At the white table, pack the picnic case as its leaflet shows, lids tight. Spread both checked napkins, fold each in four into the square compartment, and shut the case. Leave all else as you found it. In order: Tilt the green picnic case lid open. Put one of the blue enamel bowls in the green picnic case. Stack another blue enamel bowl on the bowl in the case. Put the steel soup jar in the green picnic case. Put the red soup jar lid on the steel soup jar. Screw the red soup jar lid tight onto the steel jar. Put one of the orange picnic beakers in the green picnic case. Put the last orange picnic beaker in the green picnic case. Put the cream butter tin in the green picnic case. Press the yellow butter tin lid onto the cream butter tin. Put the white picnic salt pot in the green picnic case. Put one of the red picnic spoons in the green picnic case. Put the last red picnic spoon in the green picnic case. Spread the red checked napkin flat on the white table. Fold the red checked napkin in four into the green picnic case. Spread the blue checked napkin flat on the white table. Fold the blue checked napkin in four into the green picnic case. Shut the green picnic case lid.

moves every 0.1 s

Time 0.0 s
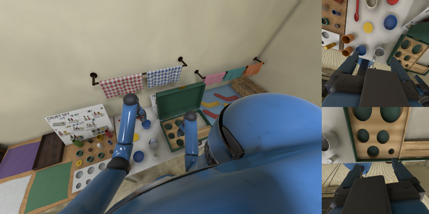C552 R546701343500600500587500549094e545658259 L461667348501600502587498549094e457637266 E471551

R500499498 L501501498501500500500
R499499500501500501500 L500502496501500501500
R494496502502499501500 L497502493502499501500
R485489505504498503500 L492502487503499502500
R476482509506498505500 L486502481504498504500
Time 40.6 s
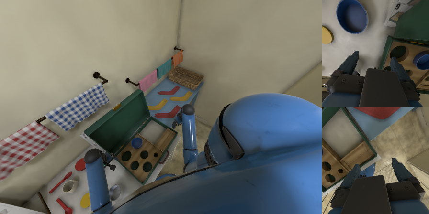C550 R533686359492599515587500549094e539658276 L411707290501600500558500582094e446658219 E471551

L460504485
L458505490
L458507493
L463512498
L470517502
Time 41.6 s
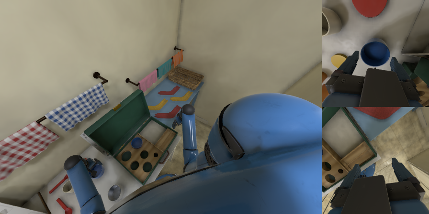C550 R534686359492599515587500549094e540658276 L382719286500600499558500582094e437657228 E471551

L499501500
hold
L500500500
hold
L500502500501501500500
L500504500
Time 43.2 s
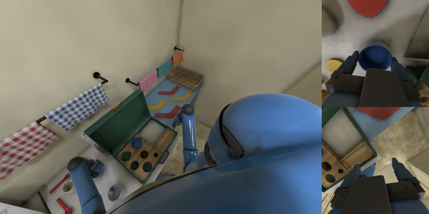C550 R534686359492599515587500549094e540658276 L382726286500600500558500581094e437657228 E471551

L500501500
hold
hold
L500500500500500500494
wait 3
L500499500500500500494
hold
hold
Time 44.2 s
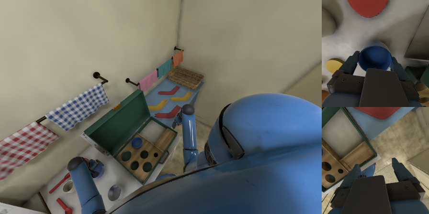C550 R534686359492599515587500549094e540658276 L382726286500600500558500581091e437657228 E471551

hold
L500496499
L501491499
L501483499
L503476499
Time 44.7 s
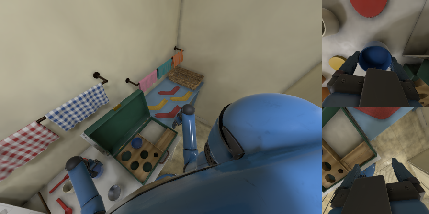C550 R534686359492599515587500549094e540658276 L383720286500600501558500581091e438657228 E471551

L510470497
L518468496
L528473497
L536479500
L540483503
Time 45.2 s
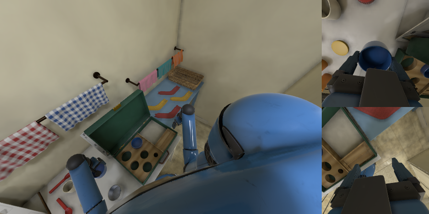C550 R533686359492599515587500549094e539658276 L397706285499600500558500581091e444658222 E471551

L541487506
L539491513
L538494520
L536496526
L533498529
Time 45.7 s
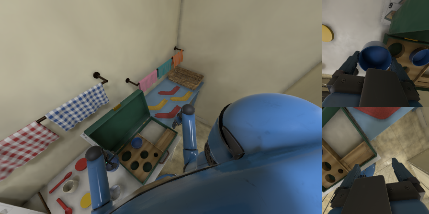C550 R534686359492599515587500549094e540658276 L416702293499600500558500581091e445658220 E471551

L532499531
L531498533
L529498534
L527499534
L526500536
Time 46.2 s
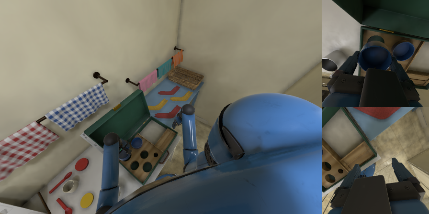C550 R533686359492599515587500549094e539658276 L434701313500600500558500581091e444657233 E471551

L525501537
L524502536
L523503535
L520504531
L517505526
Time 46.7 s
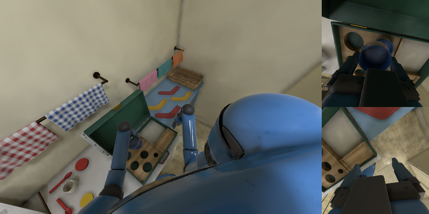C550 R533686359492599515587500549094e539658276 L445703330500600500558500581091e446652251 E471551

L512508518
L507511511
L503510505
L501506502
L500503500500500500500
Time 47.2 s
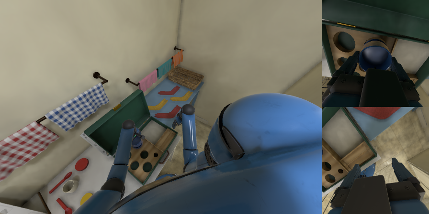C550 R534686359492599515587500549094e540658276 L449708336500600500558500581091e447650256 E471551

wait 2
L500499500
hold
L501502500
L501504499
L501504499
